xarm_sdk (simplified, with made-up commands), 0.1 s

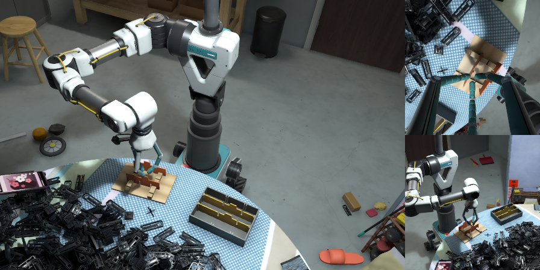R 496 -24 86, 0 0 -100, -99 -14 0, 13, tips 0 -13 199, 11 7 199, -11 6 200. Base. Camera 1193 432 1118, -66 -24 -71, -41 91 7
arm.set_servo_cartesian([495.9, -24.0, 85.7, 179.9, -0.2, -82.2])
arm.set_gripper_position(64)
arm.move_thumb(0.0, -12.9, 199.4)
arm.move_index(11.1, 6.8, 199.3)
arm.move_middle(-11.4, 6.2, 199.7)
base.move(0.0, 0.0, 0.0)

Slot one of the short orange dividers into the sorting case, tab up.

arm.set_servo_cartesian([495.2, -23.3, 67.9, 179.8, -0.2, -81.9])
arm.move_thumb(0.0, -12.7, 199.4)
arm.move_index(11.3, 6.8, 199.2)
arm.move_middle(-11.6, 6.1, 199.7)
